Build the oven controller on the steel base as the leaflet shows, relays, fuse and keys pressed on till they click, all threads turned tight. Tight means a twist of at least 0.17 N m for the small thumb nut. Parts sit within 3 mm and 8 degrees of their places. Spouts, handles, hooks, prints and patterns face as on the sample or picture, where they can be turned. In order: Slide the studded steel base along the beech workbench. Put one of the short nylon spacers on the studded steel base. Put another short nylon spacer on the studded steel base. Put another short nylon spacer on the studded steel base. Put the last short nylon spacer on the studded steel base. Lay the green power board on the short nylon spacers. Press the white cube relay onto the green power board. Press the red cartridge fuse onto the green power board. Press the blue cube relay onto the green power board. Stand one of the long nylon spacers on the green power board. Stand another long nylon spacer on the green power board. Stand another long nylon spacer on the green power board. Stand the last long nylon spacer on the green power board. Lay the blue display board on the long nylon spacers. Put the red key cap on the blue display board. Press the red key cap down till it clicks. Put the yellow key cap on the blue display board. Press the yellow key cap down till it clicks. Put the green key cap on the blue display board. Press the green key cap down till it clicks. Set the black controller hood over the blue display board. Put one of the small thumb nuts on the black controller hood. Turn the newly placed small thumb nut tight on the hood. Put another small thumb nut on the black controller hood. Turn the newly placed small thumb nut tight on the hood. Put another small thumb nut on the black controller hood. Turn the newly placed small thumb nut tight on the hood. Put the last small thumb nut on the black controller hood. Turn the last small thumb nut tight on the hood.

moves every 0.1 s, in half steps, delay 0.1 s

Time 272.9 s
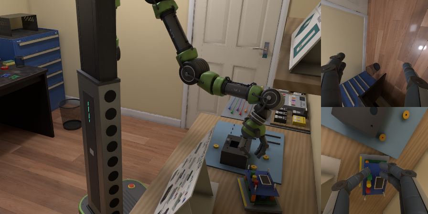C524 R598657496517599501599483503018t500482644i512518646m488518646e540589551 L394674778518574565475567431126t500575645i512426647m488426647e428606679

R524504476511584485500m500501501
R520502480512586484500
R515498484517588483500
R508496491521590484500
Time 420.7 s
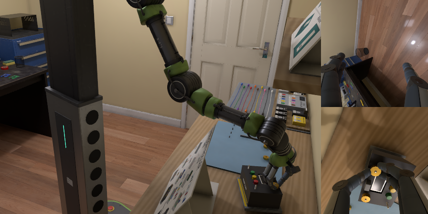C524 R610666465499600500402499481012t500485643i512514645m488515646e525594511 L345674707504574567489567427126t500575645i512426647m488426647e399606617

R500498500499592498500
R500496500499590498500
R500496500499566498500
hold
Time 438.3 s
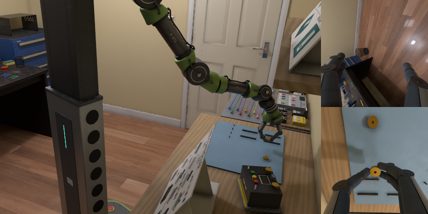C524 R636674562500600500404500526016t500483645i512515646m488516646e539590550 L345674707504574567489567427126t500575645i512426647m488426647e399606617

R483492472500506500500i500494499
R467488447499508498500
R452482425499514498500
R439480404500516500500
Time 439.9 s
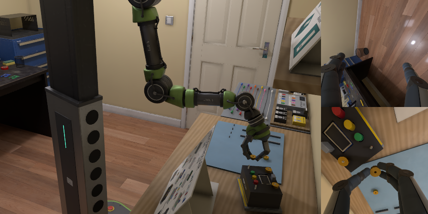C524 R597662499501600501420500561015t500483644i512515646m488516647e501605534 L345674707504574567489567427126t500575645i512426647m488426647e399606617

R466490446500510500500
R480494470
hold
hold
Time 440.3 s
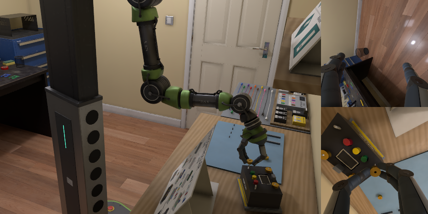C524 R593660492501600501423500564015t500483645i512515646m488516647e499605534 L345674707504574567489567427126t500575645i512426647m488426647e399606617

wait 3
R500500500
hold
hold
R502506499
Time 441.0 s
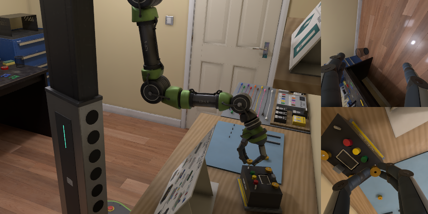C524 R593661492501600501423500564015t500483645i512515646m488516647e499605534 L345674707504574567489567427126t500575645i512426647m488426647e399606617

R502512499
R502516499
R499516498
R499518498
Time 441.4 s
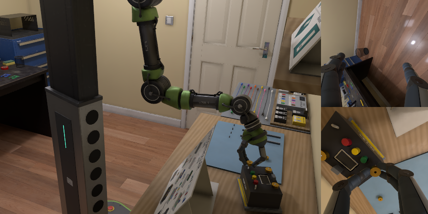C524 R594663492501600501423500564015t500483644i512515646m488516646e499605534 L345674707504574567489567427126t500575645i512426647m488426647e399606617

R497522499t500511496i500493497m500489496
Rt500509497i500494498m500490497
R500506500
hold
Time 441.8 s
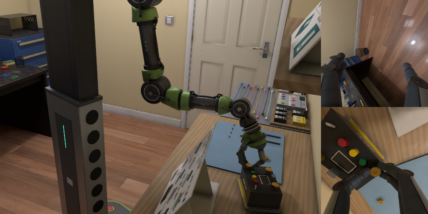C524 R593665492501600501423500564015t500483645i512515646m488517647e499605534 L345674707504574567489567427126t500575645i512426647m488426647e399606617

R500500500t500511496i500493497m500489496
Rt500512495i500491497m500488495
Rt500510496i500494497m500489496
R502500499498500501500t500508497i500495498m500491497
R502500499499506503500t500509497m500490497
R502500499499540503500i500494498
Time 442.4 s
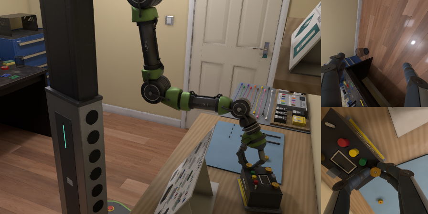C524 R593665492500600500423500564015t500483644i512515646m488517646e499605534 L345674707504574567489567427126t500575645i512426647m488426647e399606617

R502500499500580500500i500493498m500489496
R500500500500610500500
R500500500497620499500i500494498m500490496
R501500497498624501500
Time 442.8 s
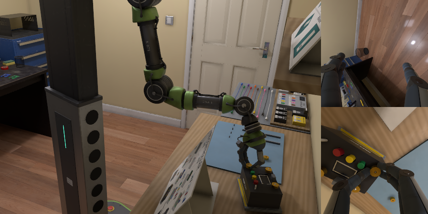C524 R593666492500600501459499591015t500483645i512515646m488516646e505604533 L345674707504574567489567427126t500575645i512426647m488426647e399606617

R501500497498624501500
R501498497498624501500
R499498498498624501500
R499500498498624501500
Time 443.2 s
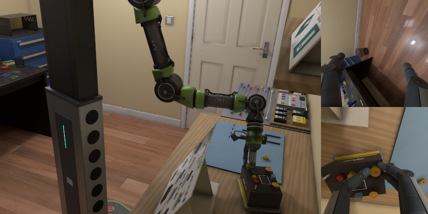C524 R593666492500600500530500595015t500483645i512515646m488516646e517601531 L345674707504574567489567427126t500575645i512426647m488426647e399606617

R499498498500618500500t500507498i500496499m500493498
R501492497501582502500t500502499i500499499m500498499
R501488497501534502500t500499500i500501500m500501500
R501488497501468502500t500498500i500502500m500502500
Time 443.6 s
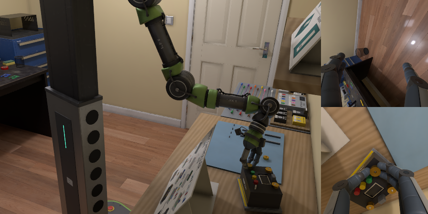C524 R593665492500600500579500561017t500482645i512515646m488517646e525597527 L345674707504574567489567427126t500575645i512426647m488426647e399606617

R501490497500416500500t500498500i500503500m500504500
R499494498500382500500t500498500i500503500
R497498499500370500500
R496498499500368500500
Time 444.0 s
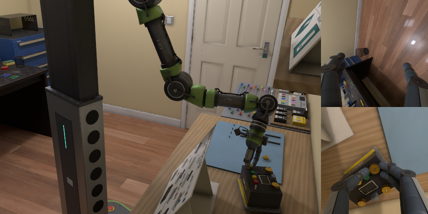C524 R594664492500600500542500591023t500479645i512519646m488520646e517601531 L346674707504574567489567427126t500575645i512426647m488426647e399606617

R497500499500368500500i500502500
R497500499499368498500t500499500i500502500m500501500
R499500498499370498500i500502500
R500498500499370498500t500499500
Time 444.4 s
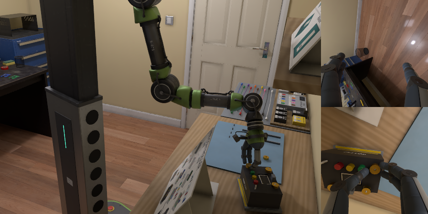C524 R594664492499600501465499594026t500478645i512521646m488521646e504604533 L345674707504574567489567427126t500575645i512426647m488426647e399606617

R499498498499378498500t500503500i500497500m500497500
R501504497499412498500t500504500i500496500m500496500
R501510496499454498500t500504500i500496500
R501510497t500504500i500496500m500496500
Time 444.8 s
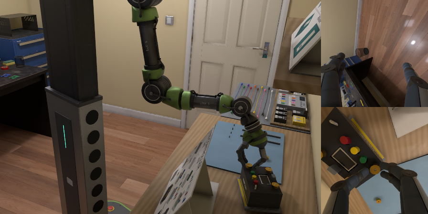C524 R594664492499600500416500554021t500481645i512519646m488519646e499605534 L345674707504574567489567427126t500575645i512426647m488426647e399606617

R499506498500504500500t500500501i500499500m500501500
R497502499500538500500t500502499i500498499m500498499
R497502499500576500500t500506497i500495498m500495498
R497500499500608500500t500508497i500494498m500494498
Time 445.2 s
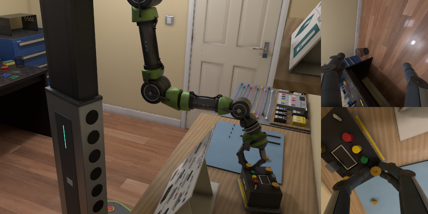C524 R594665492499600500420500560018t500482645i512517646m488518646e500605534 L345674707504574567489567427126t500575645i512426647m488426647e399606617

R499500498499624498500t500508497
R497498499497630499500t500508497i500494498
R497498499498634501500
R497498499498634501500t500508497m500494498
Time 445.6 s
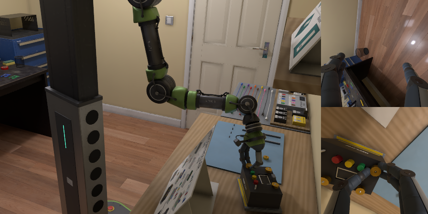C524 R593666492500600500480500598015t500484644i512516646m488516645e509603533 L345674707504574567489567427126t500575645i512426647m488426647e399606617

R499498498498634501500
R500498500498634501500
R500498500501632502500m500495499
R500494500501602502500t500503499i500498500m500498500
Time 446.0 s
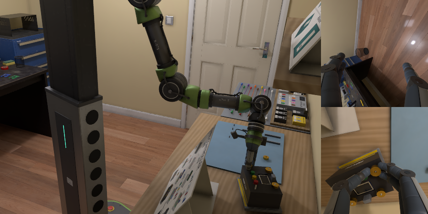C524 R593666492501600500556500583015t500484644i512516645m488516645e522599529 L345674707504574567489567427126t500575645i512426647m488426647e399606617

R500488500t500499500i500501500m500501500
R502488499501488502500t500498500i500502500m500502500
R501490497503430501500t500498500i500503500m500503500
R497494499503388501500
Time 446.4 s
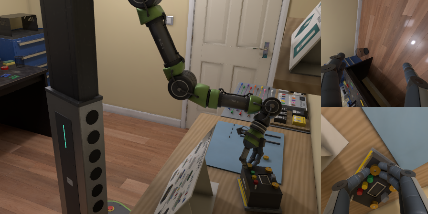C524 R594665492500600500575500566020t500481645i512518646m488517646e523598528 L346674707504574567489567427126t500575645i512426647m488426647e399606617

R497496499500372500500
R498498501499368498500
R498498501499368498500
R498500501500368500500t500498500i500501500m500501500
